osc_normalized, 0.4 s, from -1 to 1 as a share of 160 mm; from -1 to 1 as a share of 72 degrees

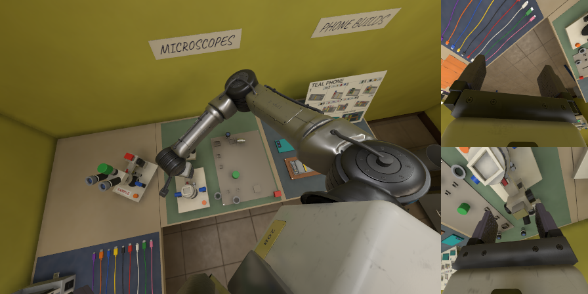R 416 -52 970, 2 -1 -100, 88 47 1, 69. L 325 375 1142, 0 0 -100, 0 -100 0, 94. Base. Head -50 69. Camera 196 -43 1645, 23 -28 -93, -77 -64 0

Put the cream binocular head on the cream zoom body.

[0.463, -0.375, -0.249, 0.003, 0.016, 0.123, -0.46, 0.000, 0.000, 0.000, 0.000, 0.000, 0.000, -1.00, 0.000, 0.000, 0.000, 0.000, 0.000]
